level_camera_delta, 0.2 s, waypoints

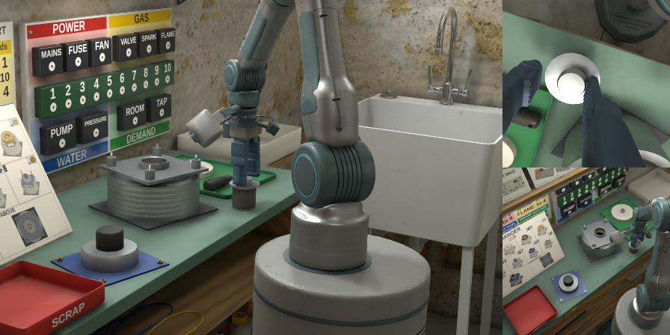R -4 557 1865, 0 100 0, -45 0 -89, 55. Base. Camera 632, 1 27 96, 100 -4 0

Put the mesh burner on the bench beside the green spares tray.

R498475496500500500500 B500500500
